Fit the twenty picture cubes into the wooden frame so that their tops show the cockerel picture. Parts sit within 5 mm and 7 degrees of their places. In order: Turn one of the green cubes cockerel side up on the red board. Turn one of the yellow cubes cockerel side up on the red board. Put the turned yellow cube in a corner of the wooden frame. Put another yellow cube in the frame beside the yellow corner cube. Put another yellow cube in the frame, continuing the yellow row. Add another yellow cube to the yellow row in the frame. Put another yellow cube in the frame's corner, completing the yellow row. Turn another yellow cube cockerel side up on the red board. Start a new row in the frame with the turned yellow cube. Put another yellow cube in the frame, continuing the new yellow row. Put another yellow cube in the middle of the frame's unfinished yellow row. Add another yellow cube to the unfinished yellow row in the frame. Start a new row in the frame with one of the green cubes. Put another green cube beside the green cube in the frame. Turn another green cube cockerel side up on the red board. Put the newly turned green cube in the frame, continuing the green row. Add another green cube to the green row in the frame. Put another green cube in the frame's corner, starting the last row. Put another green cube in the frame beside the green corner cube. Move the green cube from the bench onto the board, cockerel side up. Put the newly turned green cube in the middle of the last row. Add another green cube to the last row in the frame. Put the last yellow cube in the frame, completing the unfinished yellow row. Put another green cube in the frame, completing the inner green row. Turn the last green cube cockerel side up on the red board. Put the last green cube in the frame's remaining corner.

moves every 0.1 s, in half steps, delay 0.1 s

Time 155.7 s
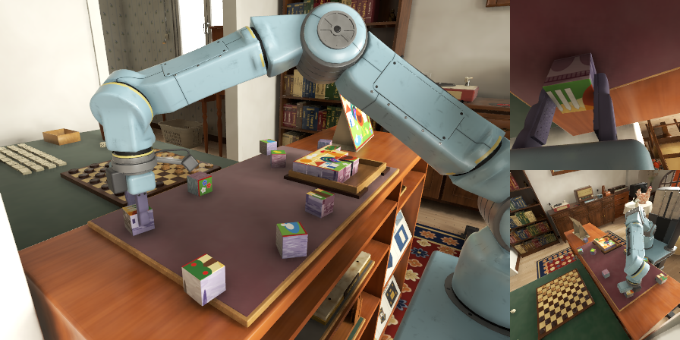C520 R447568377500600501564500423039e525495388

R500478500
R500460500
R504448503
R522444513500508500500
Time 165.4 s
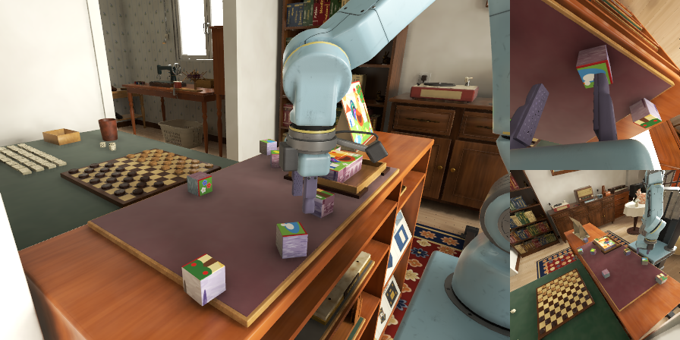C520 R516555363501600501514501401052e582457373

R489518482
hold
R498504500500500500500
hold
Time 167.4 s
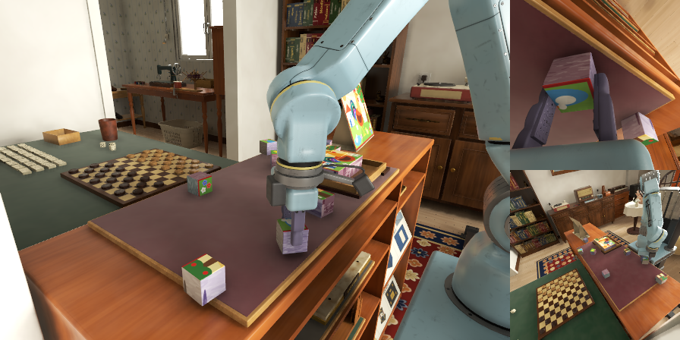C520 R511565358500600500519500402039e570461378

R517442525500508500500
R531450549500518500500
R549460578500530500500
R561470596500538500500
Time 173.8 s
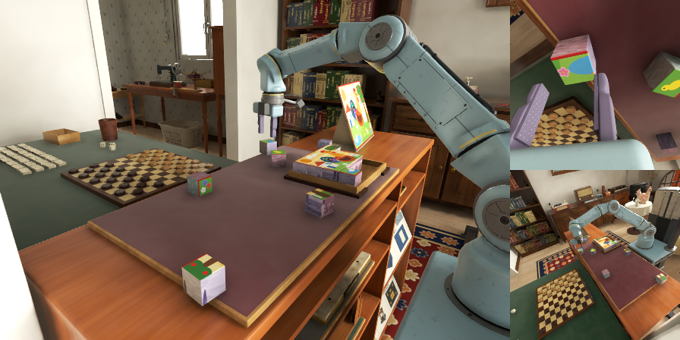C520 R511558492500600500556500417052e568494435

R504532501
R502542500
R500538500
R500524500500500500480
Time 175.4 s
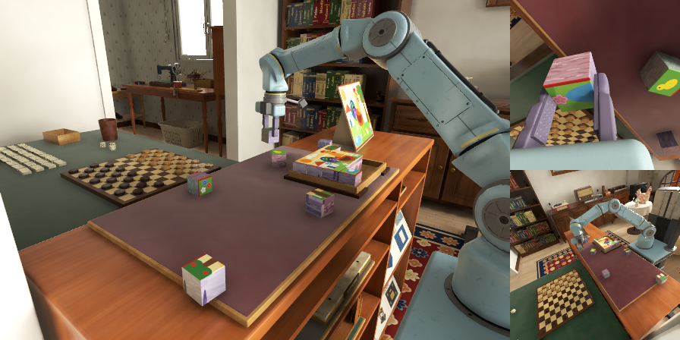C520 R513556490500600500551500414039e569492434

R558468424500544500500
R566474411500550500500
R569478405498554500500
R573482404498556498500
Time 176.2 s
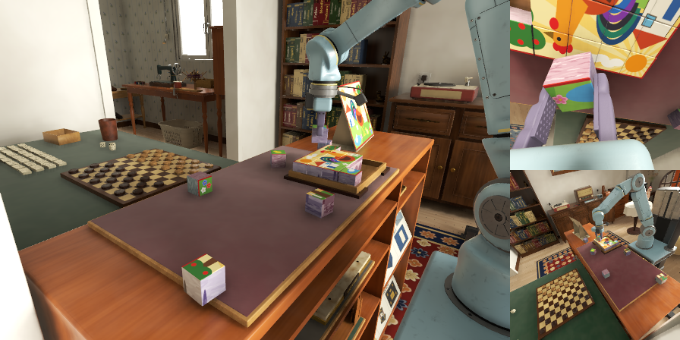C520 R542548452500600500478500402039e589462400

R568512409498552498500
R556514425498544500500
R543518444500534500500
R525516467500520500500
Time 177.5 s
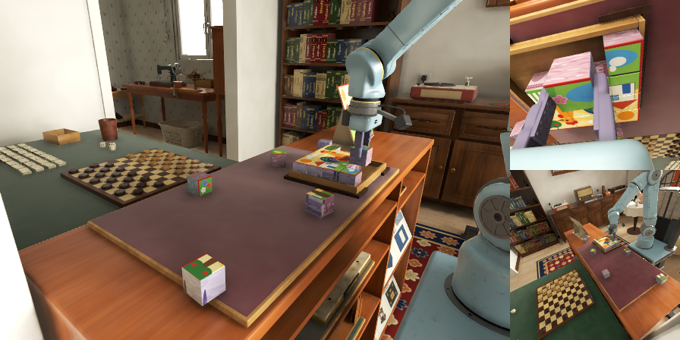C520 R558555430500600500439500421039e596455377

R498522502
R498524502
R500526502
R500528500
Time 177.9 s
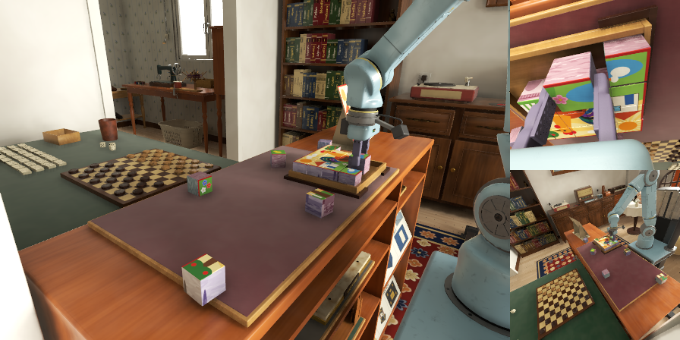C520 R557560431500600500439500421039e595456381

R500524500
R500516500
R502508500500500500510
R502502498500500500507
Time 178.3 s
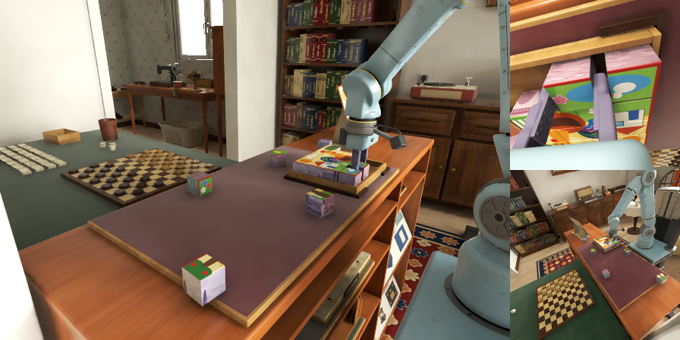C520 R557566431500600500439500421039e594457385

hold
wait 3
R498500500
R498498500
R498490498
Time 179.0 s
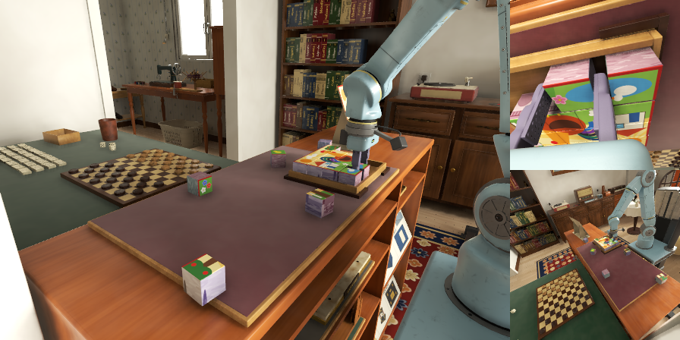C520 R557566430500600500439500421046e594457385

R500478498
R500462500
R499450508500504500500
R495450536502518502500
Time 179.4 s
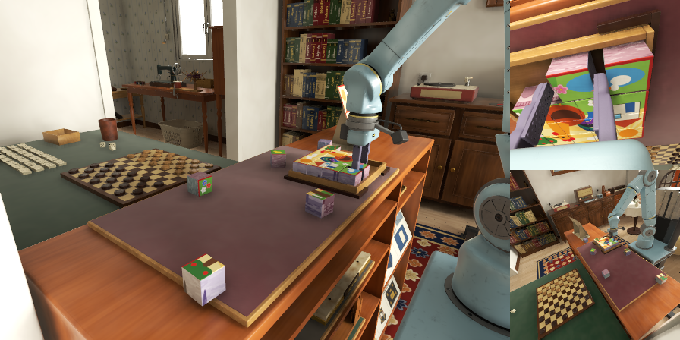C520 R557561430500600500439500421046e595456381

R491460573503536505503
R486474607507552507500
R485484629511562508500
R484494633513564506500
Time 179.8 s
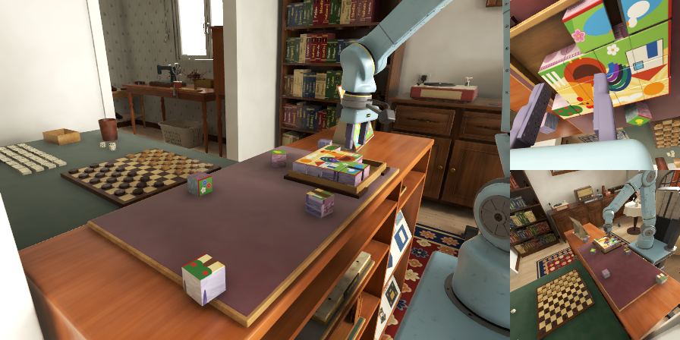C520 R555552445497600504421500439049e595457385

R484498637513566506500e479530586
R484508635514566504500
R488516634514566502503
R485522627514562500500
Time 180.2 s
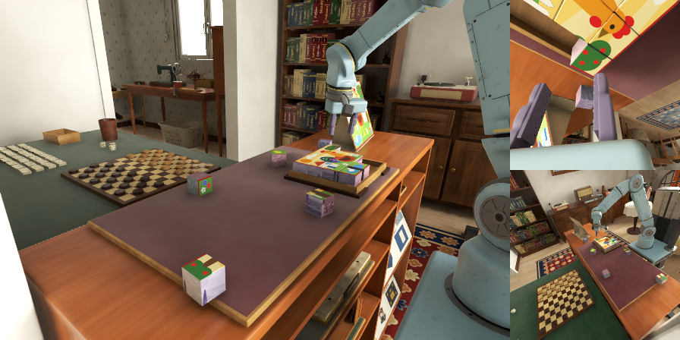C520 R552552474498599515401500483049e589463404

R488526622514558500500
R490530606512552498500
R492530578510540498500
R495526548506524499500
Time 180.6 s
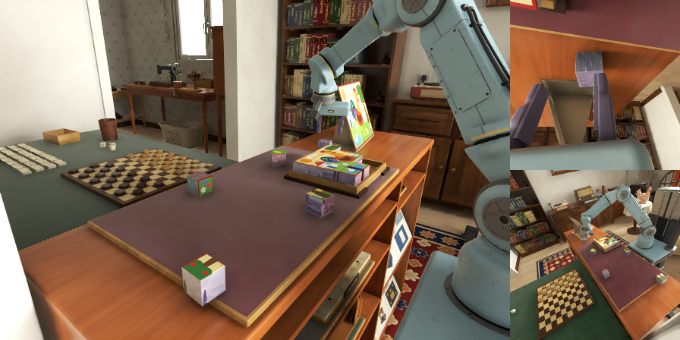C520 R550556498506597523403500523052e578475420

R497522522504510499500
R501510506
R500504500500500500500
R500500500
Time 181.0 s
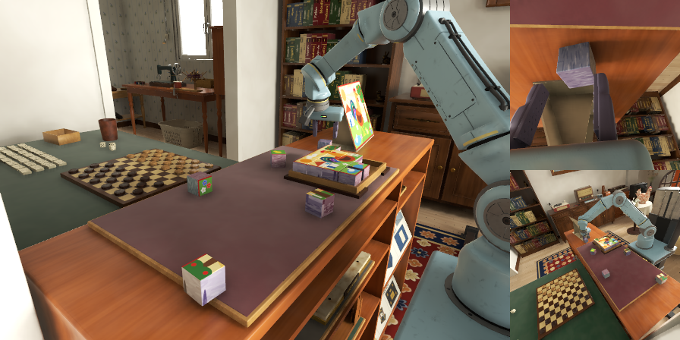C520 R549561507511596526407500538052e574480425

hold
R500502500
R502508502
R503516509
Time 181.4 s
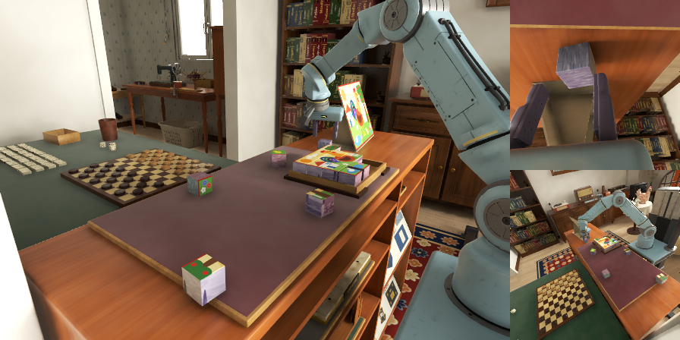C520 R549561507511596525407500538052e574480425

R508528515500498500500
R510536518500496500500
R508534515
R504524511500498500480
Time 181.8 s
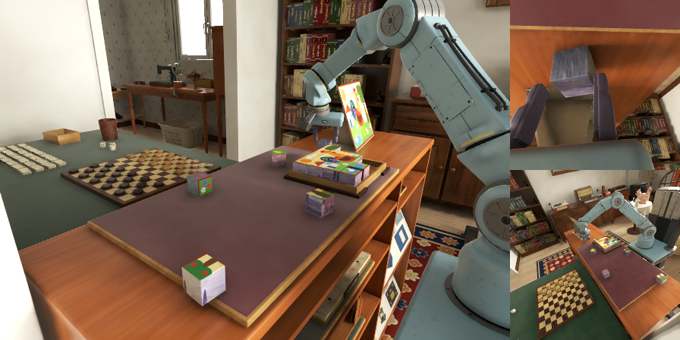C520 R550566509510596525407500537052e574483428

R505510505
R506502501
hold
hold
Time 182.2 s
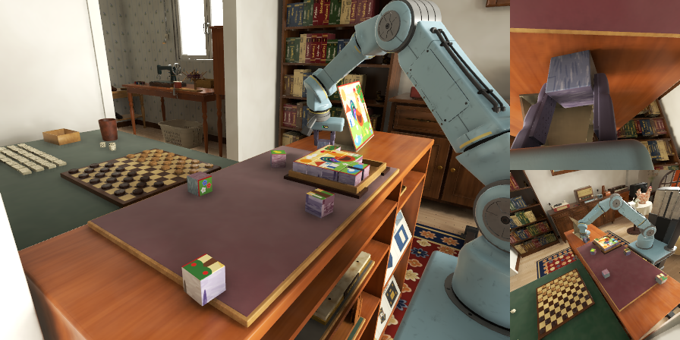C520 R552570511510596525407500536039e574485430

hold
hold
R500500498502500500490
hold
hold
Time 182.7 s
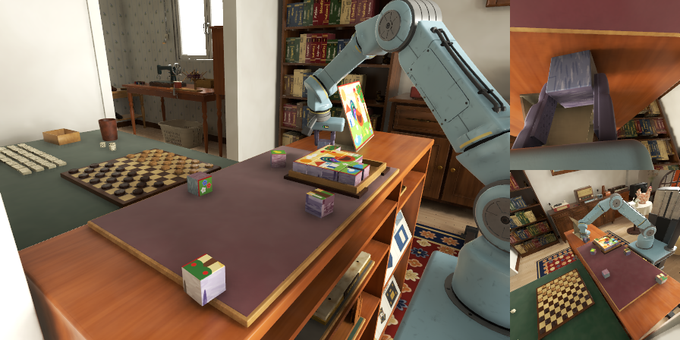C520 R552570511510596526407500536039e574485430

hold
R500490500
R500478500
R500458500
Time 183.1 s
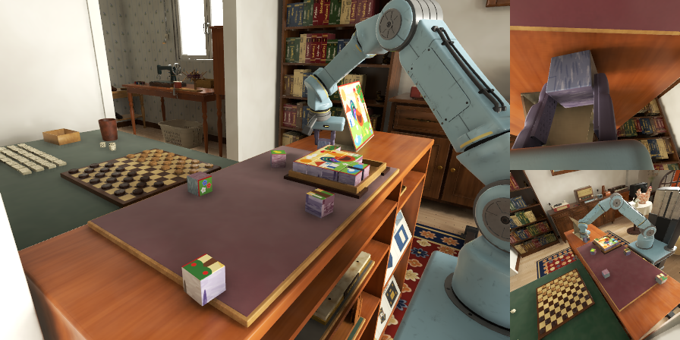C520 R552569511510596526407500536039e574484429

R500442502
R500430500
R500426500
R500422500
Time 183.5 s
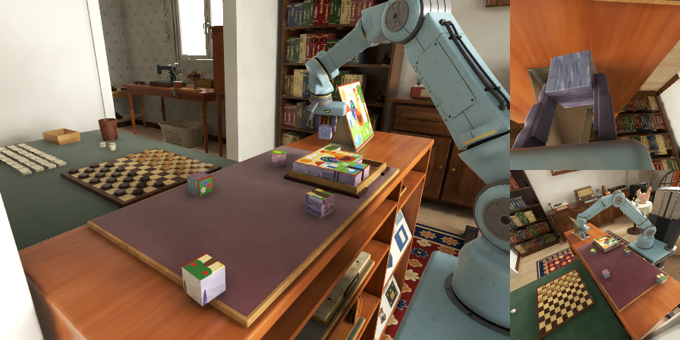C520 R552555511510596526407500536039e576481426

R498422500
R498424500
R500422500
R500424500
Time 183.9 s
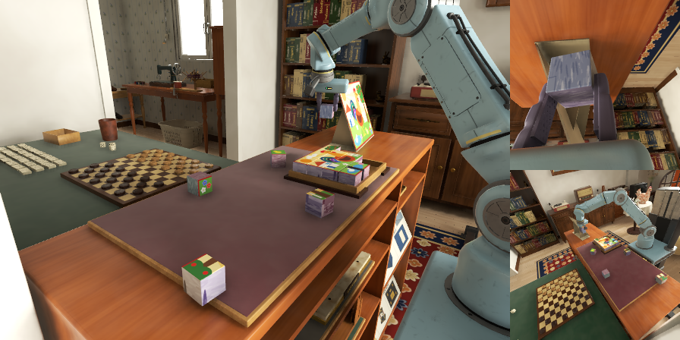C520 R552538511510596526407500536039e577478423

R500424500
R500422502
R500424500
R500436500
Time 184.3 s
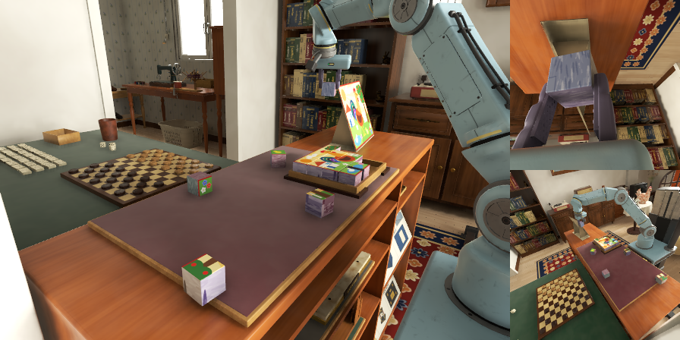C520 R552521511510596526407500536039e577477421

R497452495498504500500
R478480470498526500500e487498490
R454510441500550500500
R439532420500566500500
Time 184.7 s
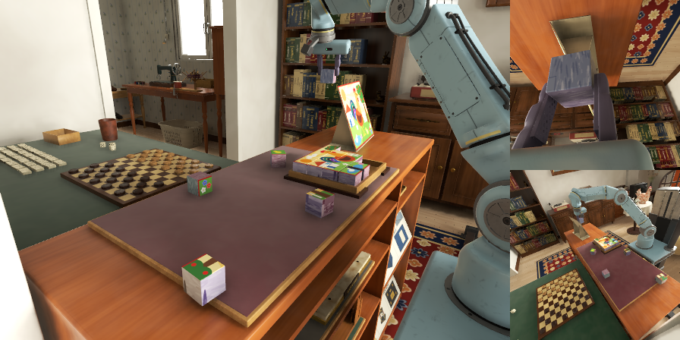C520 R549513506513596524412500548039e575477421

R434548413498574500500
R433556409498576500500
R431560407498578500500
R433566409498576500500
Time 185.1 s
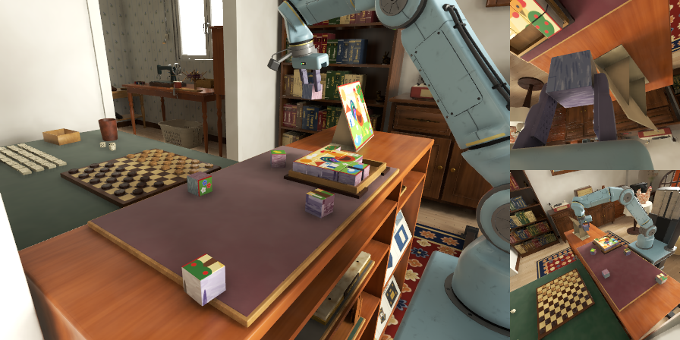C520 R536522490523596515445500583039e566474411

R434574415498572500500
R436576416498570500500
R437576418500568500500
R440576424500564500500
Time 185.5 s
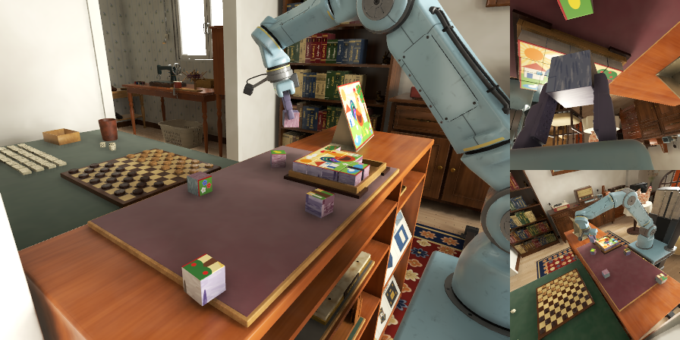C520 R521538470528596501498500600039e556476405

R444576429498562500500e465518489
R456570443498548500500
R469560461500532500500
R483544479500518502500
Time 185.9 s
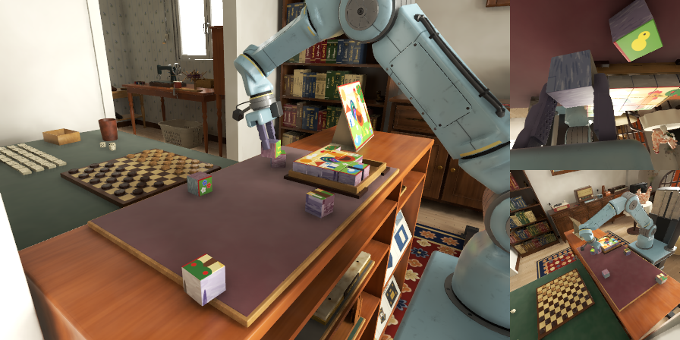C520 R509556454525596488543500590039e547480402

R495528493
R500512500
R500504500500500500500
hold
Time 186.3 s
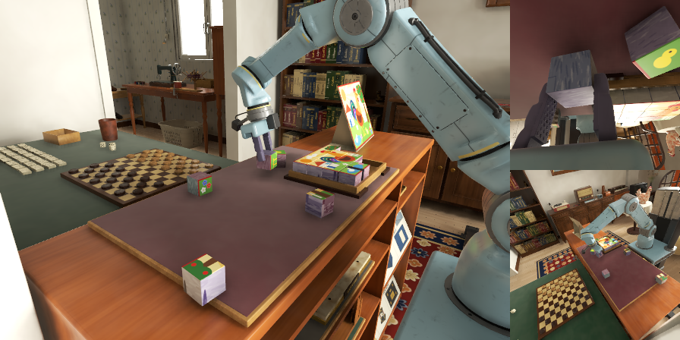C520 R507562452524596487548500588039e545482402

hold
R498506502
R498514502
R498522502
R498524502
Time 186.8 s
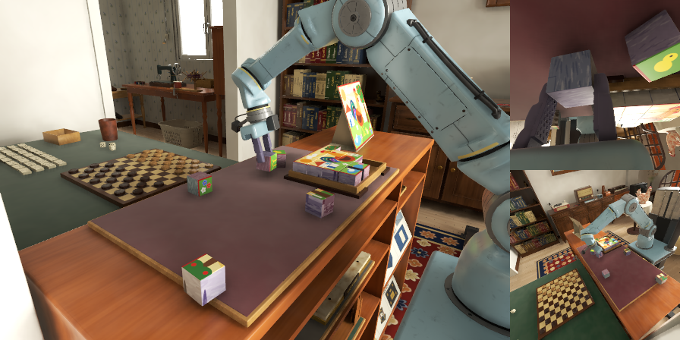C520 R507563453524596487548500588039e544483402

R498518502
R500510502500500500513
hold
hold
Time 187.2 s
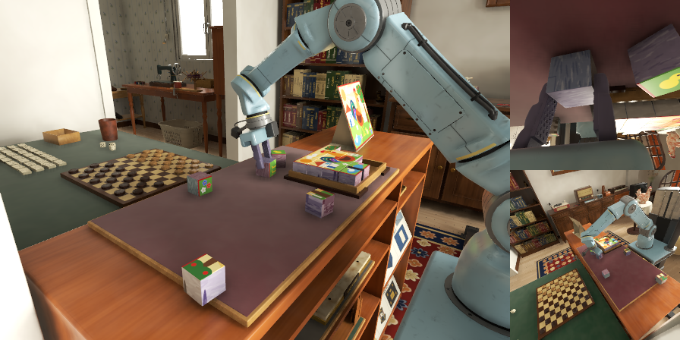C520 R507567453524596487548500588039e543484403

hold
hold
hold
R502498502
R502496502
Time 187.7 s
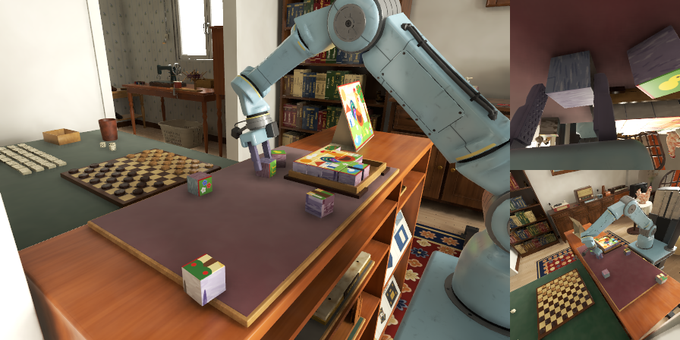C520 R507567453524596487548500588052e543484403

R502490502
R500480500
R500464500
R500452500500496500500
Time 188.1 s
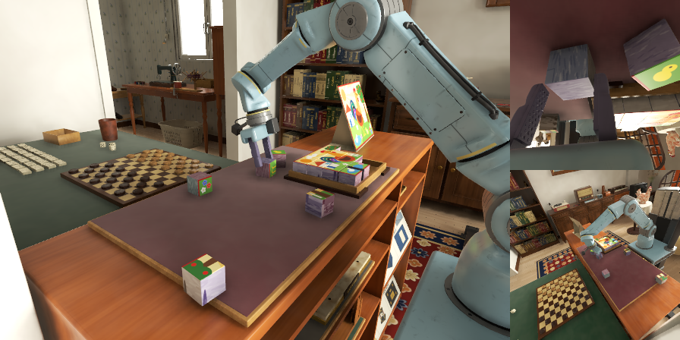C520 R507564453524596487548500588052e544484403

R505454497500478498500
R505466493500456498500
R507478491499434496500
R510490489499416494500
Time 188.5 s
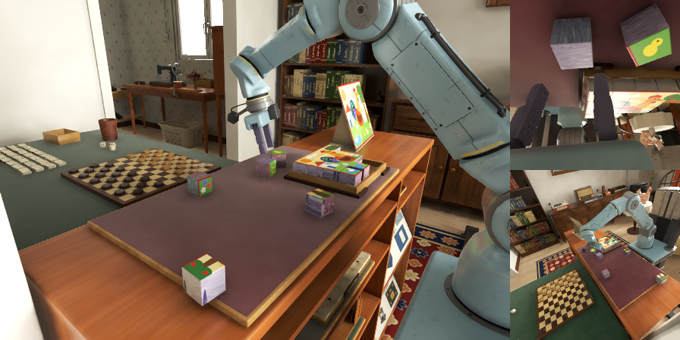C520 R508555452528596493526500597052e546480400

R508498489501410494500
R508498489503410494500e528472478
R508498489503410494500e534470479
R505498491503412494500e536470477
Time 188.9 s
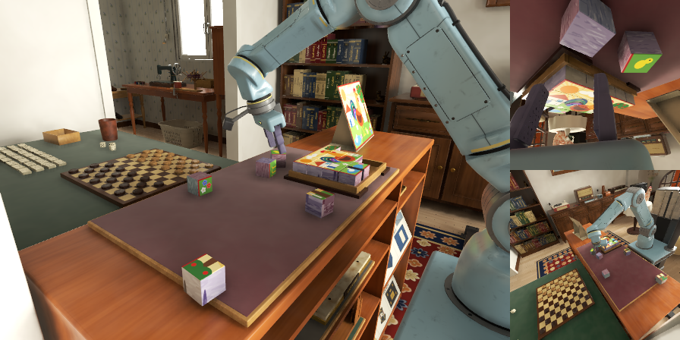C520 R510554450531595511467500594052e551475395

R504500488505412495500
R504500488505410497500
R502500488505412497500
R502502486506412499500
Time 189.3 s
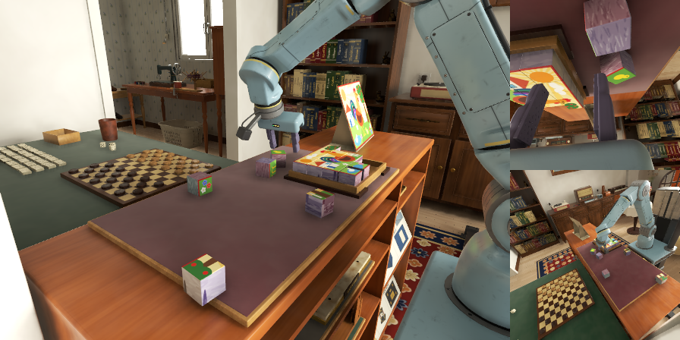C520 R511554448517593533410500545052e560468390

R502504484506412501500
R502502486506412501500
R500504484508410501500
R501504482506414503500
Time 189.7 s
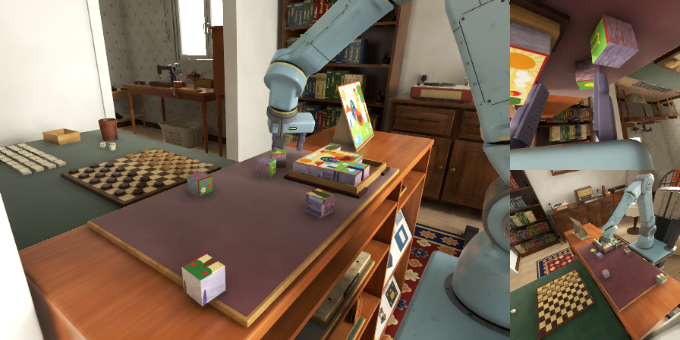C520 R511555445491591541402500478052e570462387

R500502484504426503500
R500502488504438503500
R500504488504444503500
R502510488504448503500
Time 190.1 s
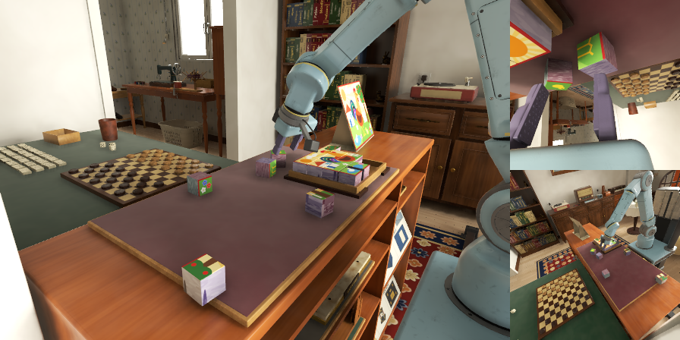C520 R511556441469589532428500430052e580460388

R502516488502454502500
R501518492500468502500
R501516496500484502500
hold
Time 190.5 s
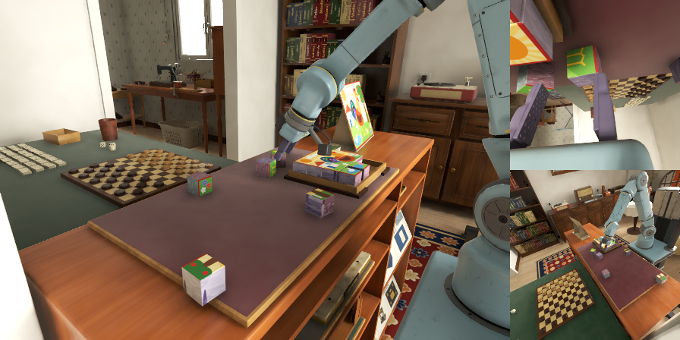C520 R511559439459588523451500413052e585461395

hold
R500500500500500500500
hold
R500502502
R497504504
R491508505
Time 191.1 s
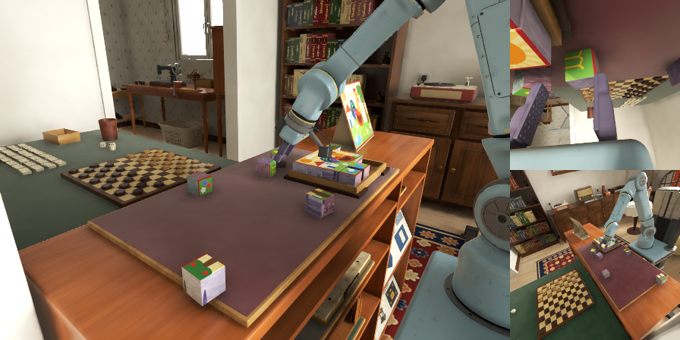C520 R511560439459588523452500412052e586461396

R483514508
R474518510
R472522514
R472522514
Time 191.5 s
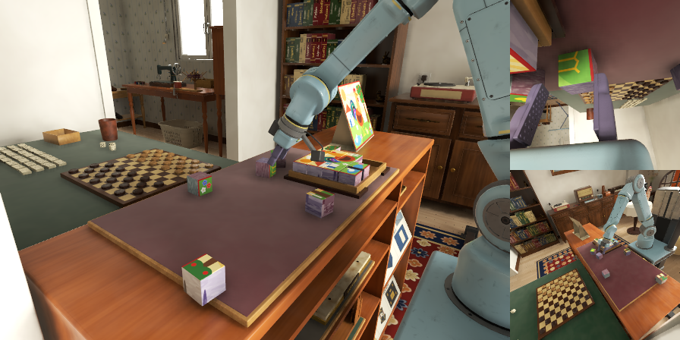C520 R507563441459588522452500412052e582463399

R476520511
R485512508500500500480
hold
R499500504
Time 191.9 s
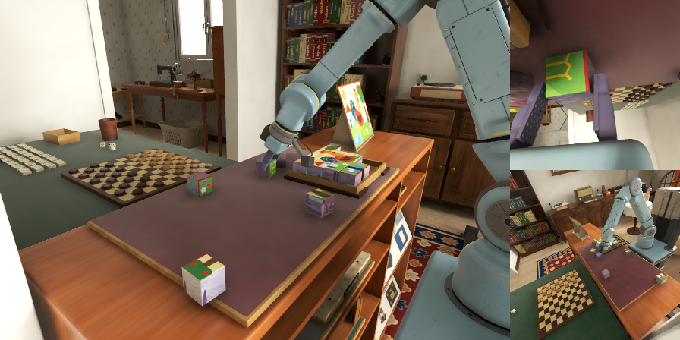C520 R502567443459588522452500412050e576466403

hold
hold
hold
R500492500500500500490
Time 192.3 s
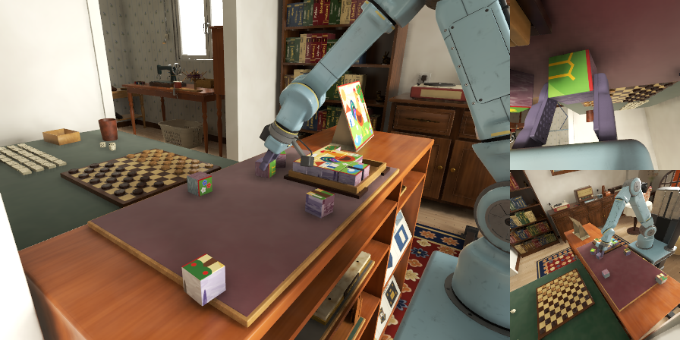C520 R502567444459588522452500412039e576466403

R500480500
R502462500
R502452498498498498500e529490492
R505454491494492487500e526494500
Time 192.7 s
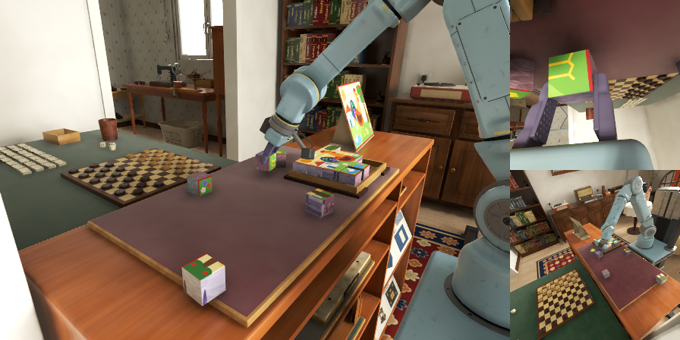C520 R503561443459588522452500412039e579465402

R511460481487484476500e514498502
R517476468484476461500e488502498
R522492463481472451500e462508494
R522500459480468442500e441512491
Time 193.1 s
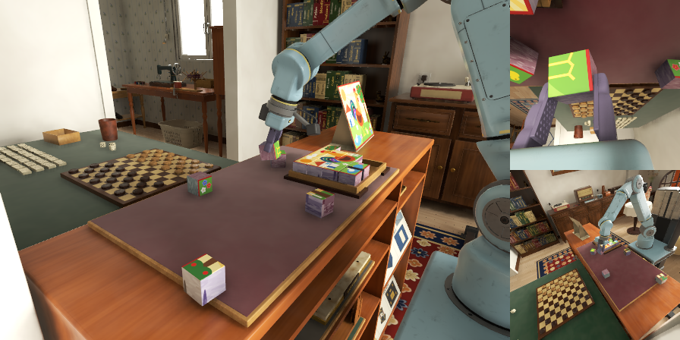C520 R505554440473596512462501408039e581464401

R527502457483464439500e431518490
R529504456488462433500e430524496
R533506456493460428500e425530501
R532506458497458425500
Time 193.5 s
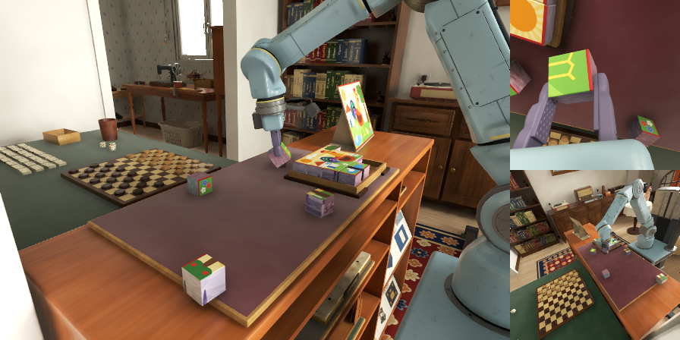C520 R512554429524597499491501400039e568468399

R531506458501458423500
R530510460508460422500
R525514465514462431500
R521518471515466442500
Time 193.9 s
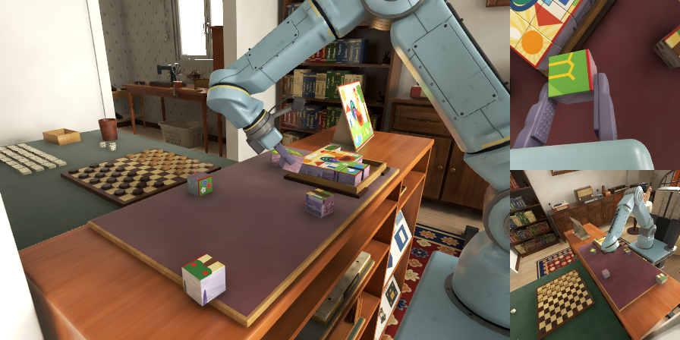C520 R518555422566574512518500402039e551475397

R515522480512476459500
R508526489508486475500
R503522494504494488500
R500518498
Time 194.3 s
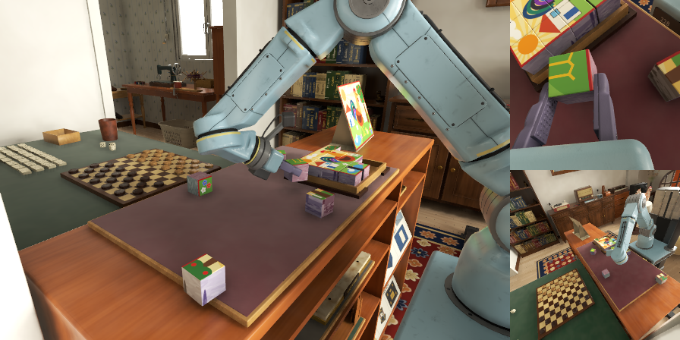C520 R521560417582547532536500407039e540481391

hold
hold
hold
R500506500
R500514500
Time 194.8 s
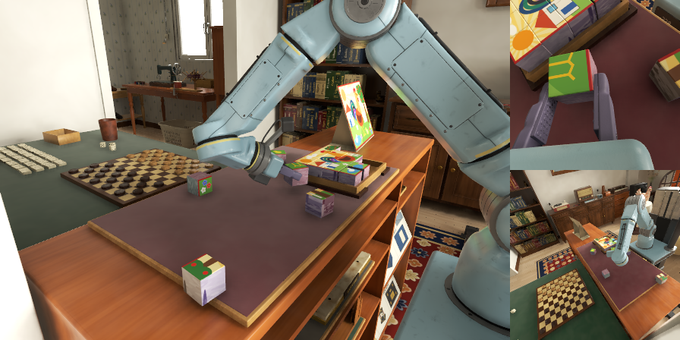C520 R521562417582547532537500407039e538482391

R500522500
R500524500
R500518500
R500510500500498500513
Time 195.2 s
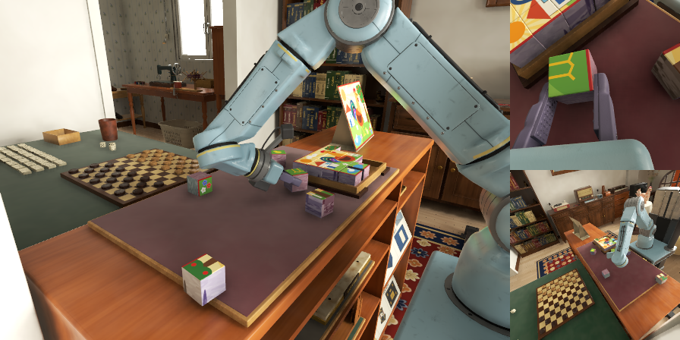C520 R521566417582547532537500407039e537485393

R500504500
hold
hold
hold
